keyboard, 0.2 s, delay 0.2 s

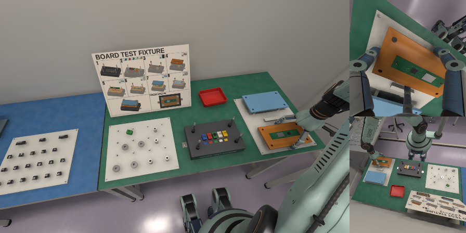R 536 612 324, 0 100 -1, -99 0 -17, 124, tips 0 -72 147, 60 34 149, -61 34 149. Base. Head -10 56. Camera 643, 0 83 56, 100 0 0

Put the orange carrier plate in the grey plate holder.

> s1 x15
